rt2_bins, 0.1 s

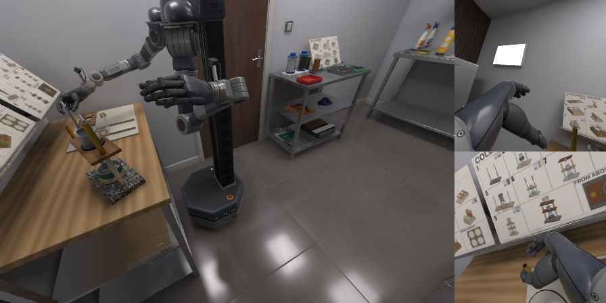R 639 -160 1038, 23 84 -49, 96 -27 0, 37, tips 15 21 124, 23 73 126, 6 72 125, -10 40 66, -21 39 60. L 240 475 1221, 92 -28 -26, -38 -63 -68, 96, tips 15 12 123, 21 -106 124, 4 -106 125, -13 -107 122, -28 -104 102. Base. Camera 272 955 1385, -32 -71 -62, -89 45 -5

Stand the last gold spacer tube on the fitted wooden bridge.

0 131 124 120 128 128 128 157 128 128 128 128 128 128 128 128 128 128 128 128 128 128 128 128 128 128 128 128 128 0 128 128 128 128 128 128 128 128 128 128 128 128 128 128 128 128 128 128
